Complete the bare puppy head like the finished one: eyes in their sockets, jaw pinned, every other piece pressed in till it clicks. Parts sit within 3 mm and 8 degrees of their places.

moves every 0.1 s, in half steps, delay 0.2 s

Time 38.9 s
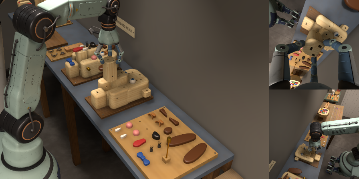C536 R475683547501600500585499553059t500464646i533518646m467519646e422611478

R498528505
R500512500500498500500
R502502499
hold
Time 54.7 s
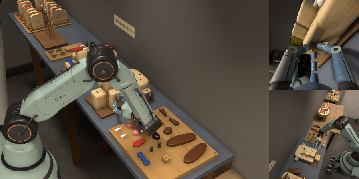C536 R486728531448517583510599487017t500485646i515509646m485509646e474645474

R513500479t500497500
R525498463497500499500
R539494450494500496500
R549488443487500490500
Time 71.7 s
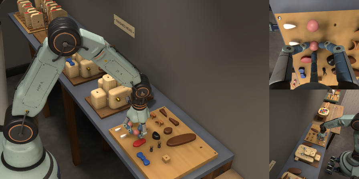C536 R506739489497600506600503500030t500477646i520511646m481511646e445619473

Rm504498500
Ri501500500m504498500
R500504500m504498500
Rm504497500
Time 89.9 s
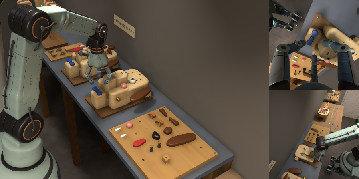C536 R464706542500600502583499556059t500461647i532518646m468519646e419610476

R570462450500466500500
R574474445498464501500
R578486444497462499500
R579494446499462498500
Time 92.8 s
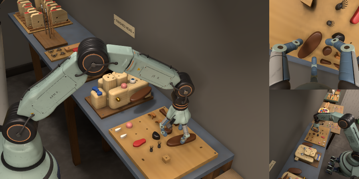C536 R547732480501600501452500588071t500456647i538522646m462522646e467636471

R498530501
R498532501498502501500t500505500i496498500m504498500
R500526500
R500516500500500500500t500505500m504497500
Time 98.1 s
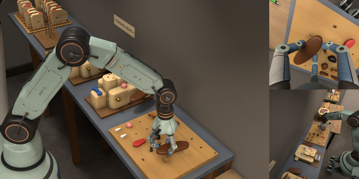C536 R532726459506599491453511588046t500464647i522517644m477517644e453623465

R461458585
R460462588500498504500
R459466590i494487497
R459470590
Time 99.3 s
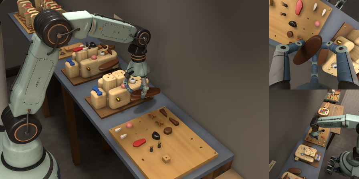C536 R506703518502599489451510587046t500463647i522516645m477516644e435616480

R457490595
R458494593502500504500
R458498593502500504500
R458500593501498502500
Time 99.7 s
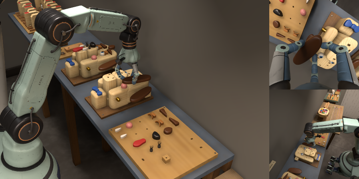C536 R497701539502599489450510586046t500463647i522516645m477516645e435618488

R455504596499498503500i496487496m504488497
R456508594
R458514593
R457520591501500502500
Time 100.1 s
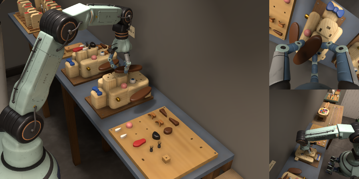C536 R487701560500599489449510586046t500463647i522516645m477516645e436623499

R459530586
R464538577501498502500i496487496m503488497
R474546555
R486550532
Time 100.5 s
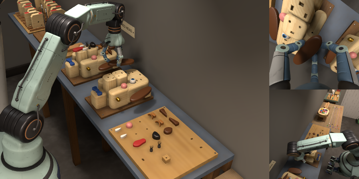C536 R478705580499599488449510586046t500463647i522515644m477516645e437633513

R495538513
R499528503
R499514498
hold
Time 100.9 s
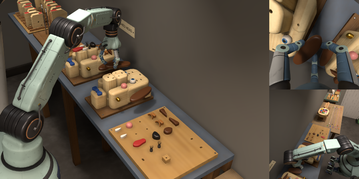C536 R475715588498599488448509585046t500462647i522515644m477515645e437639520

Rm502488497
hold
hold
R500508500
R500516500501500497500
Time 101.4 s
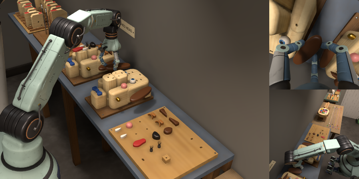C536 R475716588498599488448509585046t500462647i522515644m476515645e437639520

R500522500
R500520500
R500518500
R499512503
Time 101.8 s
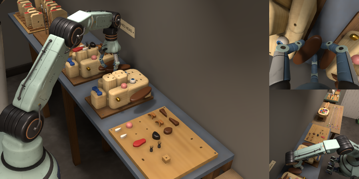C536 R475719588499599489449509585046t500462647i522515644m476515645e437639520

R501510502
R500508500
R502506499
R503504501
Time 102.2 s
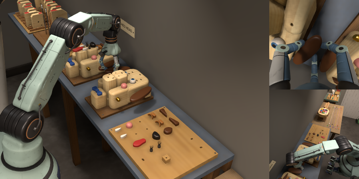C536 R475723589499599489449509585046t500462647i522515644m476515645e437640521

R501502502
R498502501
R497502497
R497502497
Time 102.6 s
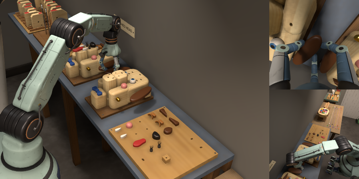C536 R475723589499599489449509585046t500462647i522515644m476515644e437640521

R499502498
R502502499
R503502501
R502502504
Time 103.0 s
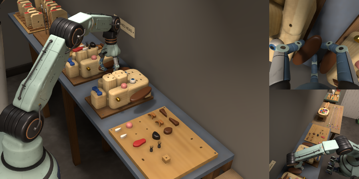C536 R474724588500599489449509585046t500462647i522515644m476515644e437640521

R499502503
R498504501
hold
R500504500
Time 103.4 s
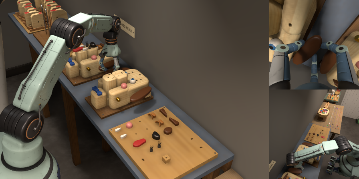C536 R475724589499599489449509585046t500462647i522515644m476515644e437640521

hold
hold
hold
Rt500510498i498495499m502495499
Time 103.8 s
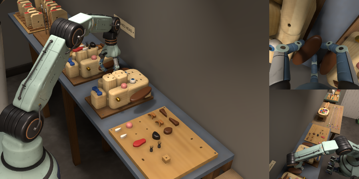C536 R474725588500599489449509585046t500462647i522515644m476515644e437640521

Rt500501500i499500500m501500500
Rt500498500i502501500m498501500
Rt500496500i504502500m496502500
Rt500494500i510504501m490504501
Rt500494499i513504501m488505501
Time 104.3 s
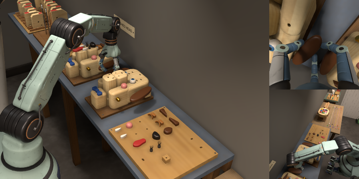C536 R474725589499599489449509585049t500460647i522517645m476516645e437640521

Ri510503501m492503501
Rt500494499i506501501m496502501
hold
Rt500494500
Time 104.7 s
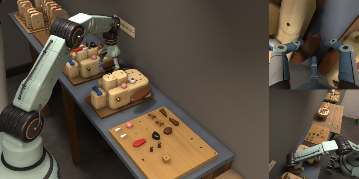C536 R474725589499599489449509585065t500459646i534521646m465520646e437640521

Rt500493501
hold
Rt500493501
Rt500493501
R501494497t500493501
R501482497t500492501
R505464496500502500500
R507444490
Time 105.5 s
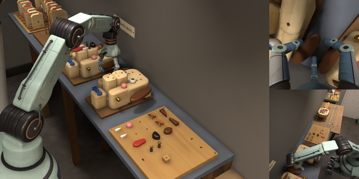C536 R474724589499599489449509585068t500457646i536521646m464521646e437640521

R517428479500504500500t500510500i490494500m510494500
R529424461502508499500t500511499
R543430444502512499500t500512499i490494500m510494500
R553444431502512499500t500512500i496498500m504497500
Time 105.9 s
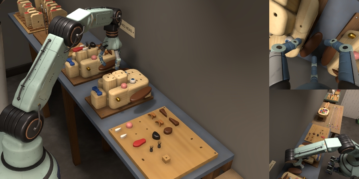C536 R477711585499599489451509587063t500456647i532518646m468519646e437637518

R560458423502514499500t500502500
R562470418502514499500t500506499i492496498m508495498
R563484415504514498500t500501500i499500500m501500500
R563494415504514498500t500508499i493496498m507496498
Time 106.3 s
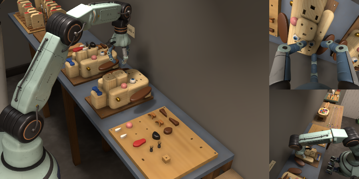C536 R489700569499600492460507591045t500467647i526515646m475514646e438629507

R565502415502514499500t500503501i503501501m497502501
R565510415502514499500t500503499i497498499m503498499
R565518415502514499500t500499500i504502501m496502501
R563524415502514499500t500499500
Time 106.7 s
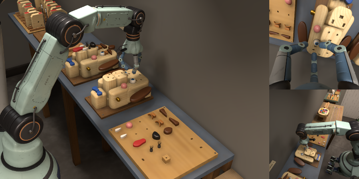C536 R502699550499600495470505595036t500472646i522512646m479512646e441624496

R563530420504514498500t500499501
R561536421503514497500
R559542421501514497500
R556548423502514499500
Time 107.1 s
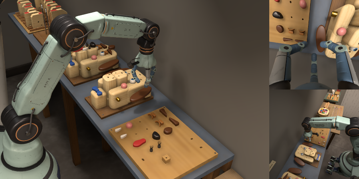C536 R516705532499600498481502598040t500471646i524514646m476514646e446623489

R555556427504514498500
R553564431503514497500
R541570445501512497500
R528570464502506499500
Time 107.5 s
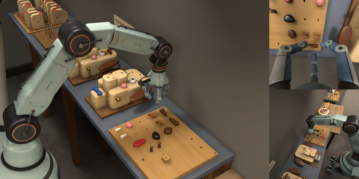C536 R529716515500600500491500600041t500471647i525514646m476514646e452626484

R515558480
R505540491499502498500
R499522498
hold
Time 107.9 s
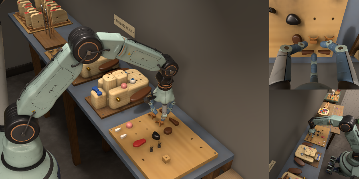C536 R534730508500600501496499600041t500471647i525514646m476514646e460631482

hold
R500500500
hold
R500506500
R502516499498498501500
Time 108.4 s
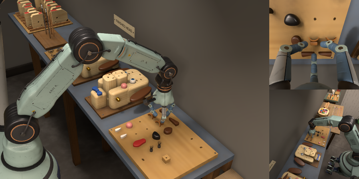C536 R534732508501600501496499600041t500471647i525514646m476514646e460632482

R502524499
R501528502
R500526500t500505500i497498500m504498500
R500518500
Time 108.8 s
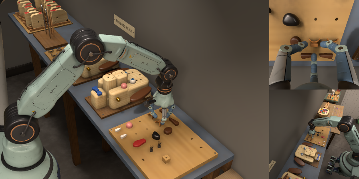C536 R534735507500600500496500600041t500471647i525514646m476514646e461633483

R500508500t500505500i497498500
Rt500505500i497498500m504498500
R500500500t500505500i497498500m504498500
Rt500505500i497498500
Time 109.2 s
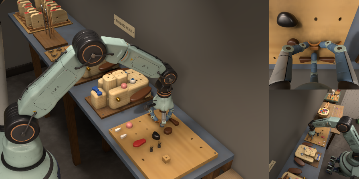C536 R534739508500600500496500600033t500476647i522513646m479512646e463635483

Rt500501500i496498500m504498500
Rm504498500
Ri496497500m504498500
R500502500i500499500m504498500
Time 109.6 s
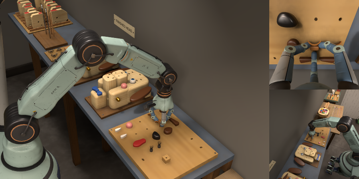C536 R534739507500600500496500600026t500479647i520512647m483510646e463635483

R500504500m504498500
Rm504498500
Rm504497500
Rm504497500
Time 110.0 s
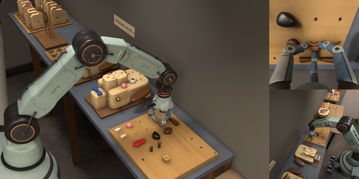C536 R534739508501600500496500600023t500479647i519511647m487508646e463635483

Rm504497500
Rt500504498i496497498m503498498
Rt500509496i489494495m508495494
R500500500t500514494i483491492m514492491
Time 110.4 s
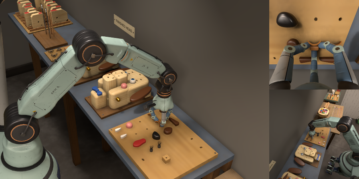C536 R534739508501600500496500600021t500479647i519511647m490506647e463635483

R500490500t500514494i483490491m515491490
R500474500i484490492
R499458503
R494444511
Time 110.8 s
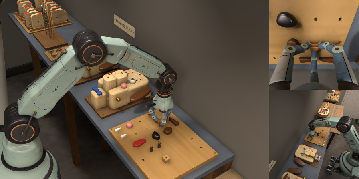C536 R534739508500600500496500600017t500481646i517511646m491505646e463635483

R488428523i485490492m515492491
R479420537
R471422552
R466428563501500502500
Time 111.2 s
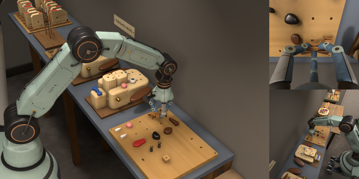C536 R533726510501600500496500600017t500481646i517511646m491505646e458630483

R463436569
R459444575
R458452578
R456458583
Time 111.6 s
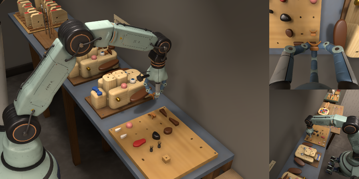C536 R526710524500600500495500600017t500481646i517511646m491505646e451626486

R455466586
R453472586
R453478586
R453486586
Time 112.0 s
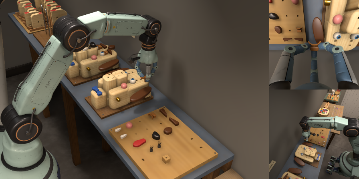C536 R516700542500600500495500600017t500481646i517511646m491505646e447626492

R452494589
R453506586
R457518580
R466530563
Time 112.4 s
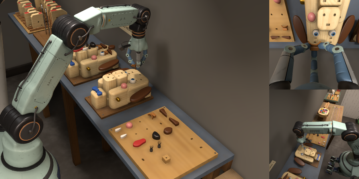C536 R506697561500600500495500600017t500481646i517511646m491505646e445629501

R478538540
R487538521
R494532507i485489492
R500518500
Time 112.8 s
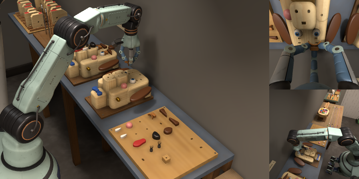C536 R499703575500600500496500600017t500481646i517511646m491505646e444634509

R499508498
R500502500
hold
hold
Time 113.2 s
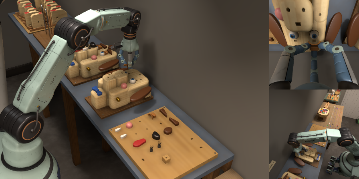C536 R498708576500600500495500600017t500481646i518510646m492505646e444634509

R503514501495500504500
R503528501491502510500
R503536501491502510500
R502534499
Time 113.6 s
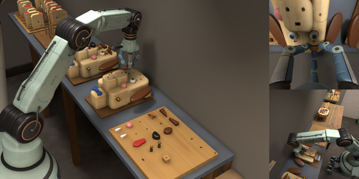C536 R498710576497600498496502600017t500481646i518510646m492505646e445636510

R501522497
R501508497
R501502502
R502504504
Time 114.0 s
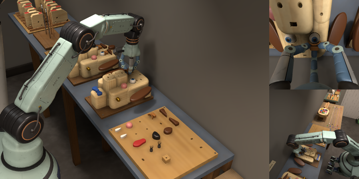C536 R498715576494600496496504600017t500481646i518510646m492505646e448640513

R499504503
R496504502
R496504500
R498504496
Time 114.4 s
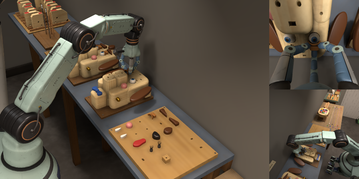C536 R498716577494600496496504600017t500480646i518510646m492505646e448641513

R501504497
R504504498
R502506499
R500506500
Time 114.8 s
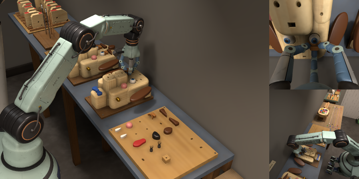C536 R498717576494600496496504600017t500481646i518510646m492505646e448640513

Rt500511495i487491492m511493493
Ri486490492
Rt500513494i484489491m513492491
R500502500
Rt500510496i488492494m510494494
R500500500t500503499i496497498m503498498
Rt500499500i501500500m499501500
R500498500t500497500i503501500m497502500
Rt500495500i504502500m496502500
Rt500494500i505503500m487507500
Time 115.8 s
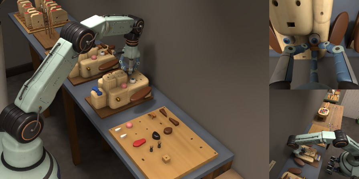C536 R498718576494600496496504600019t500480647i519511646m491506646e448641513

R500498500m489506501
R500488500t500499500i500500501
R502478499t500501500i498499500
R503468497t500502500
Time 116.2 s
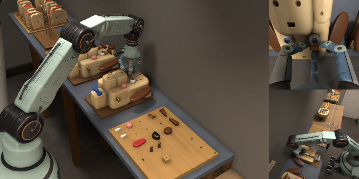C536 R498717576494600496496504600034t500474647i523514646m482511646e448640513

R507458486t500498500i502501500m497502500
R519456463t500497500
R531462441m497501500
R540470423501500497500
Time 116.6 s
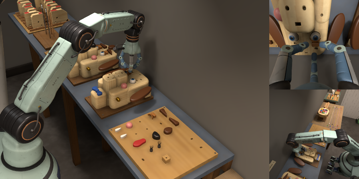C536 R499710575494600496496504600035t500475647i522513646m478513647e448639512

R545480414
R546494410501500497500
R547506407503500497500
R547518409
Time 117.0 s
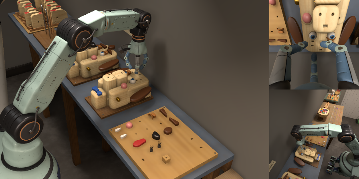C536 R507704559495600497496503600041t500472647i525514647m475514647e448632502

R546528412501500497500
R543538418501500497500
R541548419500500496500
R538560427500500496500
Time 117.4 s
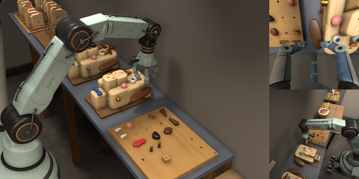C536 R517707539497600499496501600041t500472647i525514647m475514647e449627492

R532568438503500497500
R521570458
R512564477
R507548490499500498500
